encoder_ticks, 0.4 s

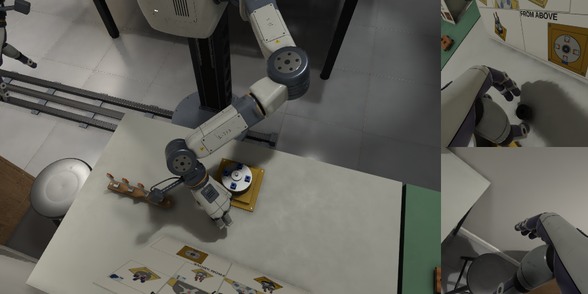R joints 96 58 -69 112 -107 91 -129, 541 -253 290, 0 0 -100, 100 0 0, 96, tips 15 -12 123, 21 106 124, 4 106 125, -13 107 122, -28 104 102. L joints 87 37 -102 78 55 -88 111, 657 308 37, 0 0 -100, -43 -90 0, 43, tips 15 -18 124, 24 -76 125, 6 -76 125, -10 -40 65, -21 -39 59. Torso joints 628. Camera 851 448 834, -44 -21 -87, -32 94 -7
3142,2712,1264,3327,836,3080,580,96,15,-12,123,21,106,124,4,106,125,-13,107,122,-28,104,102,3038,2465,886,2937,2676,1044,3316,43,15,-18,124,24,-76,125,6,-76,125,-10,-40,65,-21,-39,59,628

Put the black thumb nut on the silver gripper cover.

3143,2712,1264,3328,836,3080,580,96,15,-12,123,21,106,124,4,106,125,-13,107,122,-28,104,102,3038,2465,887,2938,2676,1043,3315,41,15,-20,124,24,-74,125,6,-73,125,-10,-40,66,-21,-39,59,628
